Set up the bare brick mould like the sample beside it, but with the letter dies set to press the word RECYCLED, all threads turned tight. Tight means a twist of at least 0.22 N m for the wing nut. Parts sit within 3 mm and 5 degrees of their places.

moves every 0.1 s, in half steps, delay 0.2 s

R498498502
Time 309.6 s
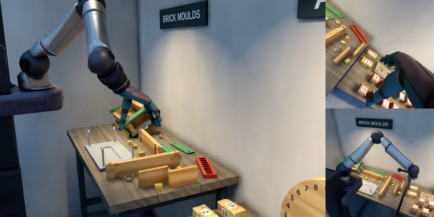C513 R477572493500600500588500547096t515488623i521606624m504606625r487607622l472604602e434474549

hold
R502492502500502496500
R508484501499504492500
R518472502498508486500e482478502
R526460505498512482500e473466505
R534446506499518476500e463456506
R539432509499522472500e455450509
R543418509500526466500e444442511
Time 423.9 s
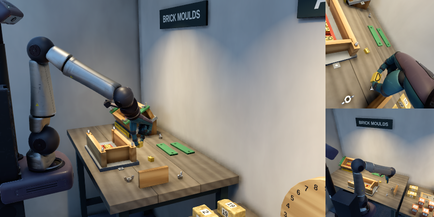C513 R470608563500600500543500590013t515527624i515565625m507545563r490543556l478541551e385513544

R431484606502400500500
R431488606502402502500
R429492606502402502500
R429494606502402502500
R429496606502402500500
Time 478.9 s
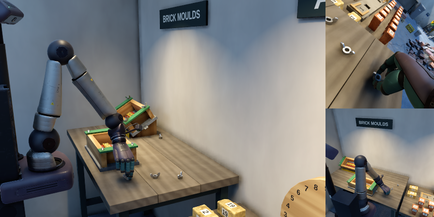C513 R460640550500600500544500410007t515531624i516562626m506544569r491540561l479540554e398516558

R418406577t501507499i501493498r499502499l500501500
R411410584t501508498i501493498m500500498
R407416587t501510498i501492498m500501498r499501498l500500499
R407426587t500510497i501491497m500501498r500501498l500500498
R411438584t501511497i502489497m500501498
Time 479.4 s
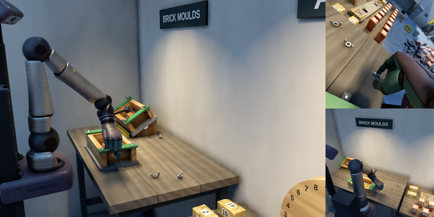C513 R446622564501600500544500410007t515530624i516561625m507544565r490542559l479541553e381513545

R427464570r500501499
R445488552r500501499l500501499
R466502532i501489496
Rt501509498i501491497
Rt500505498i500495498
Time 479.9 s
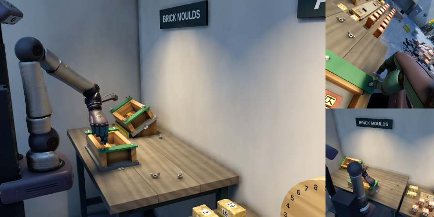C513 R430613578501600500544500410007t515531624i516561626m507545563r490543556l478542551e377513539

Rt500504499i500496499m500499501r500499501l501499501
Rm500499502r500499502l501499502
Rm500499503r500499502l501499502
Rr500500502l500499502
hold
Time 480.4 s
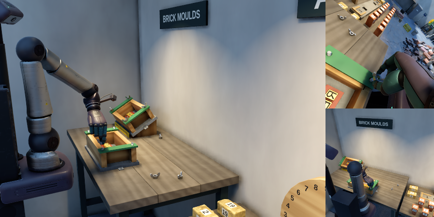C513 R429613580500600500544500410008t515530624i515562625m507544564r490542558l479541552e377513540

R500504498
R500510500500498500500
R502516500498496500500
R502518502498494500500
R502518502
R500516500
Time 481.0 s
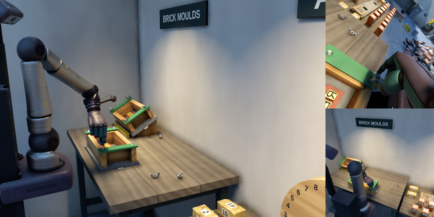C513 R429615580500600500544500410008t515530624i515562626m507544566r490542559l478540554e378513541

R500516498
R500514498
R500510498
hold
hold
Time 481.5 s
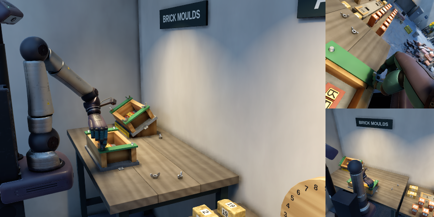C513 R429618580500600499546499411008t515530624i515562626m507544566r490542559l478540554e380513543

hold
Rt500503499i500497499
Rt500501500i500499500
Rt500498500i500502500
Rt500496500i500504500
Rt500497500
Rt500499500m500500501r500500501l500500501
R498498498t500493500i500508500m500500502r500500502l501499502
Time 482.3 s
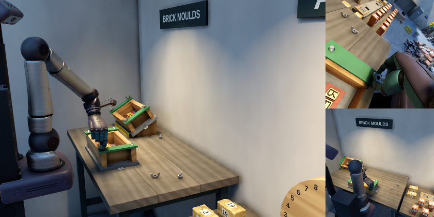C513 R429619580500600499546499411011t515528624i515565625m507544566r490542559l478540554e380513544

R496494500l501498503
R486488500m500500502r500500502l501498503
R472486501500498500500m500500506r500500502l500500502
R461486507l500500502
R456492517500496500500r500500502
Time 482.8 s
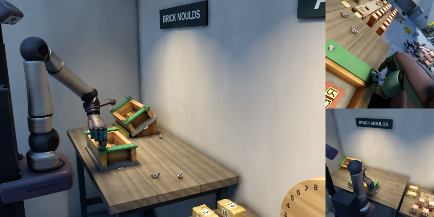C513 R428618580500600499546499411022t515521624i515573625m507544569r490542562l479538557e379513543

R462496530
R477500541502496500500l500501501
R494500546r500499501
R515500544502496500500i500496499
R530500536502496500500i500494499r500499501
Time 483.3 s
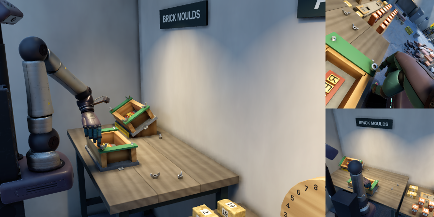C513 R421617585500600499548499412025t515520624i515577626m507544574r490542564l479539559e379513542

R544500521502496500500r500499501
R548500502502496500500i501495500
R547500482500496500500i501497500
R536500466500494500500
R522500454i501502501
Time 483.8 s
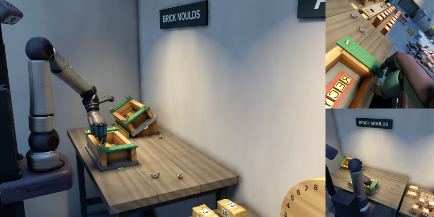C513 R427617591500600500550500413021t515520624i515570625m507544574r490540566l479539559e382513548

R504500450500496500500i500504501
R484500452500496500500i500505501
R469500460500496500500i500506501
R457500475i499506501
R453500492500496500500i499505500
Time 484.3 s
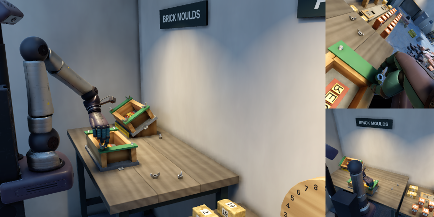C513 R430617583500600500553500415021t515520624i516570625m507544574r490540566l479539559e379513543

R454500513
R462500528500496500500i499501499
R477500541i499499500
R496500546500496500500i499496500
R515500544i500494500
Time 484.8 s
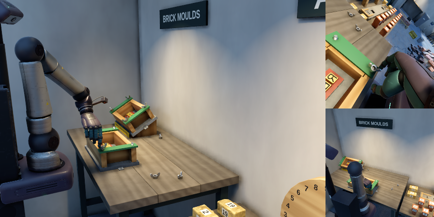C513 R421617583500600500555500417026t515520624i515579625m507544574r490540566l479539559e377513538

R530502536502496500500i501492499
R544500521502496500500i502492499
R550500504i502492499
R548500484500496500500
R536502466500496500500i501499501
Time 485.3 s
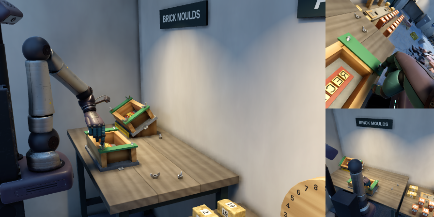C513 R425617590500600500557500418023t515520624i514572625m507544574r490540566l479539559e381513545

R522502452500496500500i500502501
R502500450502496500500i500504501
R484500452500496500500i499506501
R468500462500496500500i499507501
R457500475500496500500i499507501
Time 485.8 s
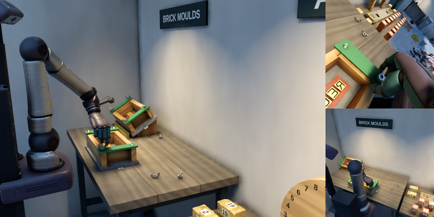C513 R430617584500600500559500419020t515520624i516567625m507544574r490540566l479539559e379513542

R452500494500496500500i499506500
R454500513i499503500
R464500530500496500500
R479500542i500498500
R496500546500496500500i500495499
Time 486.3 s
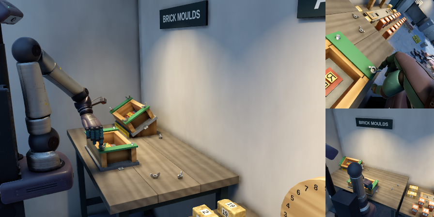C513 R422617581500600500561500421025t515520624i515578626m507544574r490540566l479539559e375514536

R515500544i501494499
R532500536502496500500i501493499
R544500521502496500500i501493500
R548500502i502493500
R546500484500496500500
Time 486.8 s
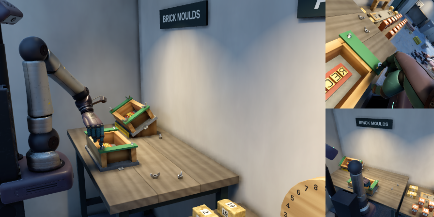C513 R423617589500600500563500422024t515520624i514575625m507544574r490540566l479539559e379513542

R536502466500496500500
R522502454500494500500i500503501
R502500450i500505501
R484500452500496500500i499506501
R468500462500496500500i499506500
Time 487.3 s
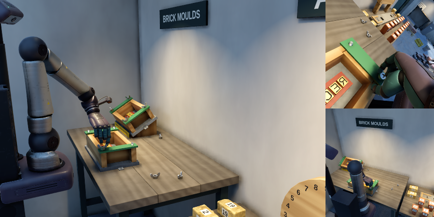C513 R430618586500600500565500424020t515520624i516568625m507544574r490540566l479539559e379513542

R457500477500496500500i499506500
R452500494i499505500
R454500513500496500500i499502500
R464500528i499499500
R479500542500496500500i499497500
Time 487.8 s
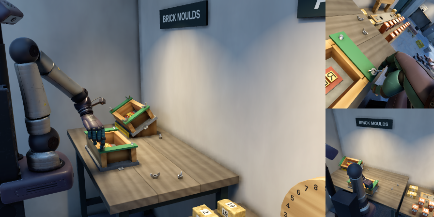C513 R423618580500600500567500426025t515520624i515577626m507544574r490540566l479539559e374514534

R496500546i500495500
R517500544500496500500i500493500
R532500534502496500500i501492499
R544500521502496500500i502493499
R548500502502496500500i502494499
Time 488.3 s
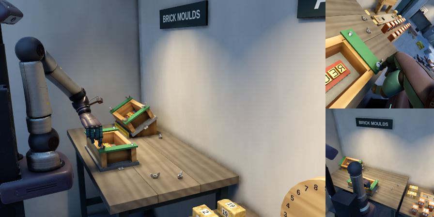C513 R421618588500600499569499427025t515520624i513577626m507544574r490540566l479539559e377513539

R547500482500496500500i501498500
R537502464500496500500i500501501
R520502452500496500500i500503501
R502500450502496500500i500505501
R482500451500496500500i500506501
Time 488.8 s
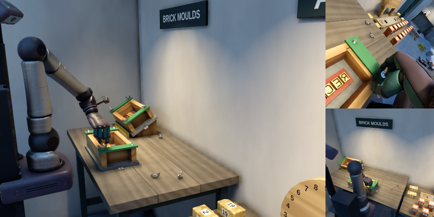C513 R429618587500600500571500429020t515520624i516567625m507544574r490540566l479539559e378513541

R468500462500496500500i499507501
R457500477500496500500i499506501
R452500496500496500500i499504500
R456500517i499501500
R466500530500502500500
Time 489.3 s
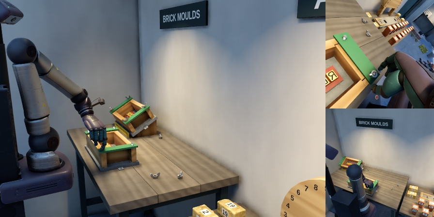C513 R425618580500600500573500431024t515520624i516576626m507544574r490540566l479539559e372514533

R483500538500512500500i499497499
R497500540500522500500i500495499
R509500539500528500500i501493499
R516500534502530500500i501492499
R522500531502530500500i502490499
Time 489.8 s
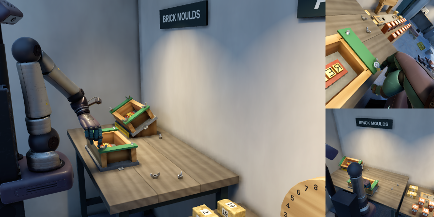C513 R420618585500600500568499427026t515520624i513580625m507544574r490540566l479539559e375514536

R525500527502530500500i503489499
R527500525502530500500i503487499
R527500523502524498500i503486499
Ri504485499
Ri504483499
